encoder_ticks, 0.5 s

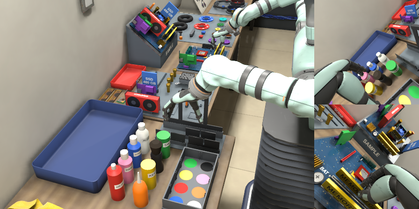R joints 9 108 -13 116 77 -38 59, 487 -428 53, 4 1 -100, 100 -3 4, 1, tips 13 32 105, 19 45 106, 4 46 105. L joints 70 128 -47 123 -91 67 -173, 425 407 234, -6 0 -100, -100 -1 6, 81, tips 13 10 103, 18 -89 104, 3 -90 105. Torso joints 159. Base. Camera 216 1151 841, 30 -76 -58, -94 -34 -4
2146,3281,1894,3372,2922,1610,2724,1,13,32,105,19,45,106,4,46,105,2847,3505,1514,3444,1018,2805,85,81,13,10,103,18,-89,104,3,-90,105,159,0,0,2048

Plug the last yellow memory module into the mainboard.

2160,3273,1893,3357,2984,1596,2677,0,14,49,98,17,32,100,4,41,103,2847,3505,1514,3444,1017,2805,85,81,13,10,103,18,-89,104,3,-90,105,159,0,0,2048
